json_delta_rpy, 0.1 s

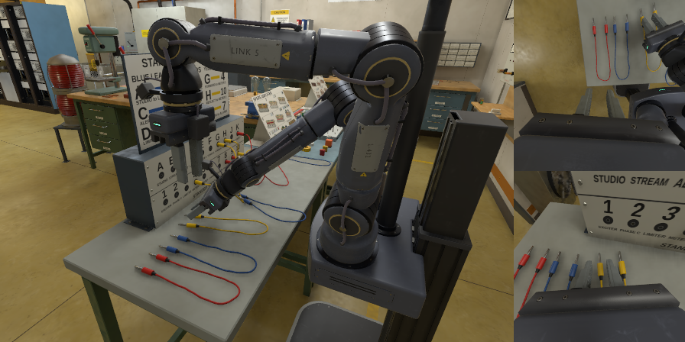R 508 225 59, 71 23 -67, 31 -95 0, 26. L 341 420 312, 0 1 -100, -15 -99 -1, 26. Base. Camera 19 797 544, 39 -81 -43, -90 -44 1

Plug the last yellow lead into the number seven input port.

{"right": {"position": {"x": -0.4, "y": 0.0, "z": -3.5}}}
